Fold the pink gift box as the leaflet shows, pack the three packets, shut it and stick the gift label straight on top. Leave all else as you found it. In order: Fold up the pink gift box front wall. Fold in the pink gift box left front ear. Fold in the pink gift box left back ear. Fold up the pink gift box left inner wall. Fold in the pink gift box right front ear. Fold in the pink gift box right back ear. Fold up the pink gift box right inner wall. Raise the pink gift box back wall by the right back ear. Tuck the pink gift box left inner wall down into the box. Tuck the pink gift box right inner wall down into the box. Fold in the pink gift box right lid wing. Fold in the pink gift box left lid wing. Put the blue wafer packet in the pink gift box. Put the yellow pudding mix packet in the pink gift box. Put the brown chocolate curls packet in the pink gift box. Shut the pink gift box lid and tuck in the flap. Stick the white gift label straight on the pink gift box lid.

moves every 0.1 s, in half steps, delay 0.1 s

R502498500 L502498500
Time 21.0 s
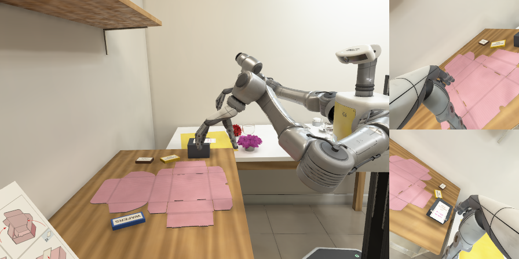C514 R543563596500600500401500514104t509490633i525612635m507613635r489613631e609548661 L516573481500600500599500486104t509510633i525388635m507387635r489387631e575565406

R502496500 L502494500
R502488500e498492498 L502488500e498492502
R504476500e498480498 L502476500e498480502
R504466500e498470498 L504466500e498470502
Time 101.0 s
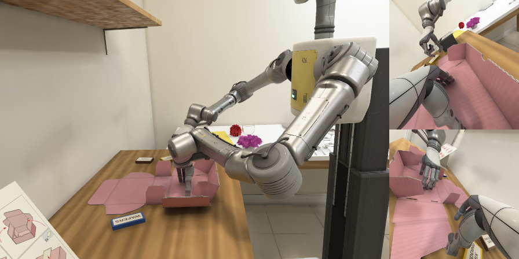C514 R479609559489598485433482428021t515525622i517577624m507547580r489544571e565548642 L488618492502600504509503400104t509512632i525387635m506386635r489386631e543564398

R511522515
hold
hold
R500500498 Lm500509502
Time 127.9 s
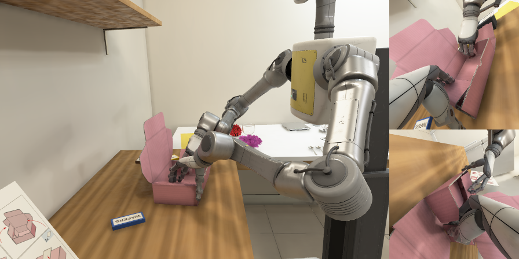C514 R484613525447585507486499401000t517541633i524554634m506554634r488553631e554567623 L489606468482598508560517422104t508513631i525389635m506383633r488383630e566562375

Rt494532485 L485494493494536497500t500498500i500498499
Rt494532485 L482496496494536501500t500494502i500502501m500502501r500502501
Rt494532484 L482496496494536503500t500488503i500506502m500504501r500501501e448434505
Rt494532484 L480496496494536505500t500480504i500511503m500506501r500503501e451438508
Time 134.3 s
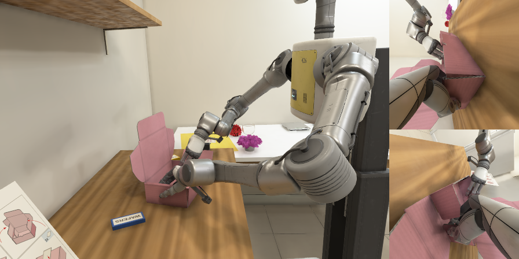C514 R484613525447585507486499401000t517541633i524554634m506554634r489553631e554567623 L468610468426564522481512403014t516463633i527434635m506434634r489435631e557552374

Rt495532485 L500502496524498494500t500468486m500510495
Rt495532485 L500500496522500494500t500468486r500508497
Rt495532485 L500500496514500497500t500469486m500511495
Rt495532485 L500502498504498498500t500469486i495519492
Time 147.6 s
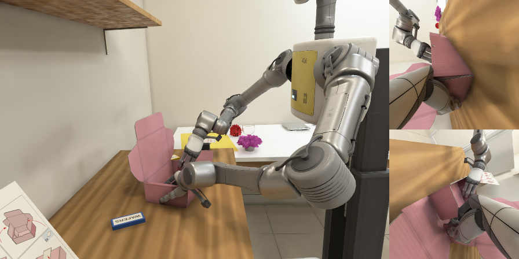C514 R484612525451587506486499401000t517541633i524554634m507554634r489552631e552565623 L468615468424562518476500403009t516463634i524439634m506437635r489436631e558556376

Rt495531485r500498499 L479478508511506493500i500499500m500498499
Rt495532485i496479488 L477486508513502491500t500499500i501497501m500501500r500502500
Rt495532485 L482492504505500493500t501490497i500501500r500505500
Rt495532485 L494496501496500498500t502480494i499506498m500504499r500502499
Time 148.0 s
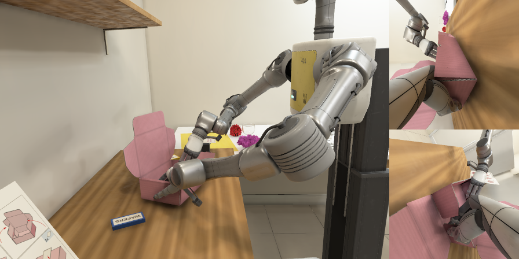C514 R484612525451587506486499401000t517541633i524555634m507553634r489551630e552565623 L463611470428564526473509404015t516467635i524436635m506435634r489434631e546540377

Rt495532485i496478488 L502500502492500501500t503472490i498512496m500506498r500505498
Rt495532485 L509502505494498501500t503473489m500506497r500505498e522546502
Rt495532485 L519500508496494500500t502476490m500506497r500504499e544574500
Rt494532485 L530498503498488500500t502476491m499506498
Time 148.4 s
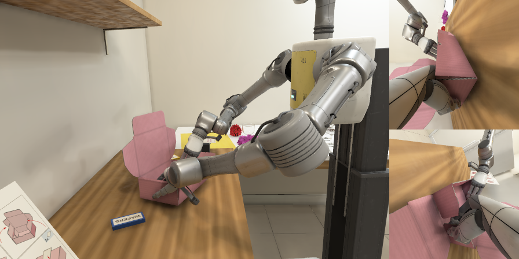C514 R484612525451587506486499401000t517541633i524555634m507553634r489551630e552565623 L462611469428565524473505404005t517461634i524442633m507438634r489436631e547542377

Rt494531485i496479488m499496498r500498499 L540498500500482502500t502476490i499507497r500504499
Rt494531485 L544498500502478502500t502476490
Rt494531485 L546498502502476502500t502476490m500505498
Rt494531485 L545498504500478502500t502476490
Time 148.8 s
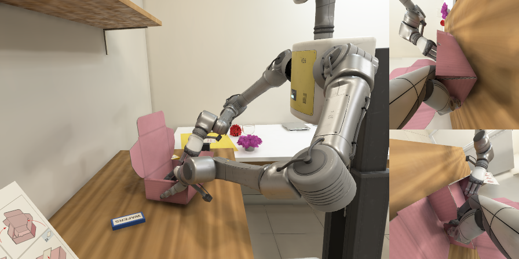C514 R484612525451587506485499401000t517541633i524555634m506553634r488551630e552565623 L469612469426565515484504401005t517461634i524442633m506439634r489436631e562561377

Rt494531485r500498499 L539498505500480502500t502476490
Rt494531485 L530498503500484500500t502476490
Rt494531485m500497498 L518498502500490500500t502476490
Rt494531485r501497499 Lt502476490r500505498
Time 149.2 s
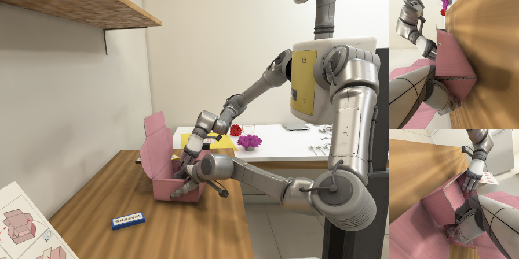C514 R484612525451587506486499401000t517541633i524555634m506553634r488551630e552565623 L477612469424565505497504400005t517461634i524442633m506438634r489436631e575575382

Rt494531485 Lt501476490
Rt494531485 Lt501476490
R502504500t494529487i496481490m500497499 Lt501477491r500504499
R504512500501500508500t493526489i497482491m500498500 L502500500502504500500t501478492i500506498
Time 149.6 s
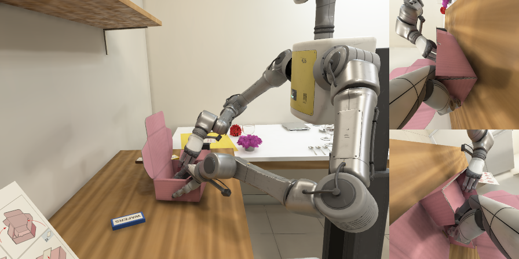C514 R484612525451587506486499401000t517541633i524555634m507554634r489551630e552564623 L478611469424565504498504400005t517461634i524442633m506438635r489436631e577577382

R506520497503500514500t493524490i497484492m500499500 L502502498502508500500t500485495i500504499m500503499r500503499
R506520497503500512500t493523490i497485493 L500502498500508502500t500495499i500501500m500501500r500501500
R504516500t493522491i498483492 L500502496500510502500t500500499i499500500m500499500r500499500
R502510502500500502500t493521492i497484492 L502502496500510500500t500500499
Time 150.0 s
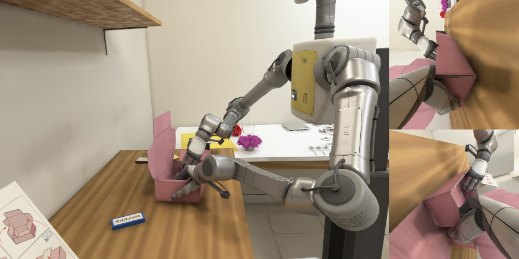C514 R485614524444583507485499401000t517540633i527555634m507554634r489550630e556569622 L478612469424564508493504400007t516462634i524441634m506438635r489436631e575574380

Rt494522491i495490495m500501500r500498499 L500502496502510500500t500500499i500500499r500498500
Rt494522492i496488494 L492500501i500500499m500499500r500498500
Rt494522492i495491496m500501501 L482498502t500501500i500498499m500498500r500497500
Rt494521492i496488494 L478498504t500502500m500498500r500498500
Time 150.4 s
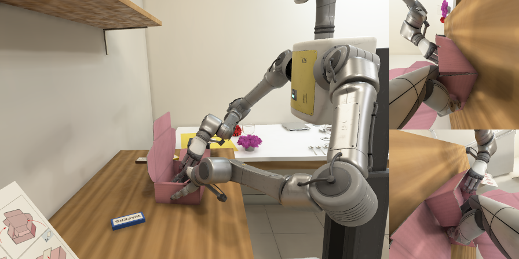C514 R485614524444582507485499401000t517540633i525555634m507555634r489551630e557570622 L477613469424564512488505401010t516464634i524439634m506437635r489434631e572569377

Rt494520493i497486493m500499500 L478498506r500499500
Rt494519492m499495496 L478496506
Rt494519492 L482498504t500499500
R500506502t494519493i498485493 L490498503i499502500
